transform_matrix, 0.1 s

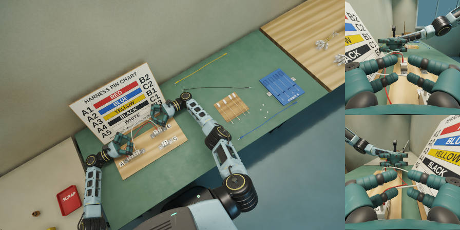R 571 -111 107, 0 100 9, 100 0 0, 15, tips 19 -15 109, 19 15 109, -19 15 109, -19 -16 109. L 530 22 109, -1 -100 9, -100 1 0, 15, tips 19 15 109, 19 -15 109, -19 -15 109, -19 16 109. Base. Camera 126 -109 1056, 39 -11 -92, -51 -85 -12
right matrix: 0.000 1.000 -0.001 0.571 -0.090 0.001 0.996 -0.111 0.996 0.000 0.090 0.107; gripper: 0.015; thumb: 0.019 -0.015 0.109; index: 0.019 0.015 0.109; middle: -0.019 0.015 0.109; ring: -0.019 -0.016 0.109
left matrix: -0.001 -1.000 -0.013 0.530 0.088 0.012 -0.996 0.022 0.996 -0.002 0.088 0.109; gripper: 0.015; thumb: 0.019 0.015 0.109; index: 0.019 -0.015 0.109; middle: -0.019 -0.015 0.109; ring: -0.019 0.016 0.109
base: 0.000 0.000 0.000

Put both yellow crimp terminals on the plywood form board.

right matrix: 0.000 1.000 0.002 0.571 -0.088 -0.002 0.996 -0.114 0.996 0.000 0.088 0.109; gripper: 0.016; middle: -0.019 0.016 0.109
left matrix: -0.001 -1.000 -0.010 0.531 0.086 0.009 -0.996 0.025 0.996 -0.002 0.086 0.110; index: 0.019 -0.016 0.109; ring: -0.019 0.015 0.109
